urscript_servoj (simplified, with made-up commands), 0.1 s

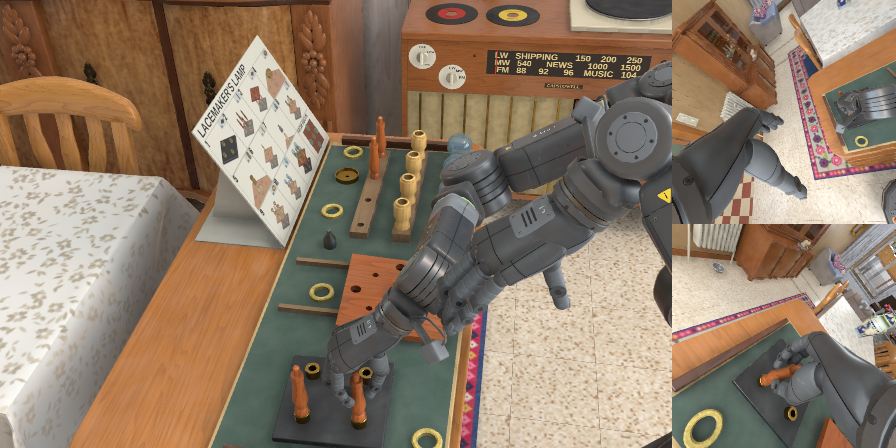R joints 64 5 -72 82 27 -85 61, 534 68 97, 3 -4 -100, 99 13 2, 14, tips 17 30 124, 26 59 125, 4 59 126, -10 43 56, -22 42 51. L joints 115 59 -67 117 90 -104 57, 380 246 432, 0 0 -100, -100 0 0, 96, tips 15 12 123, 21 -106 124, 4 -106 125, -13 -107 122, -28 -104 102. Torso joints 369. Base. Camera 545 818 994, 0 -79 -61, -100 4 -6
right: servoj([1.1229, 0.0788, -1.2485, 1.4340, 0.4668, -1.4750, 1.0615])
right: rq_move(217)
right: set_thumb([0.017, 0.030, 0.124])
right: set_index([0.026, 0.059, 0.125])
right: set_middle([0.004, 0.059, 0.126])
right: set_ring([-0.010, 0.043, 0.056])
right: set_little([-0.022, 0.042, 0.051])
left: servoj([1.9990, 1.0291, -1.1630, 2.0468, 1.5665, -1.8154, 0.9940])
left: rq_move(0)
left: set_thumb([0.015, 0.012, 0.123])
left: set_index([0.021, -0.106, 0.124])
left: set_middle([0.004, -0.106, 0.125])
left: set_ring([-0.013, -0.107, 0.122])
left: set_little([-0.028, -0.104, 0.102])
set_torso([0.369])
set_base([0.000, 0.000, 0.0000])

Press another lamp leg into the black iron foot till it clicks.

right: servoj([1.1235, 0.0783, -1.2475, 1.4330, 0.4689, -1.4745, 1.0601])
right: rq_move(210)
right: set_thumb([0.017, 0.029, 0.124])
right: set_index([0.026, 0.062, 0.125])
right: set_middle([0.004, 0.061, 0.126])
right: set_little([-0.021, 0.041, 0.051])
set_base([0.000, 0.000, -0.0002])
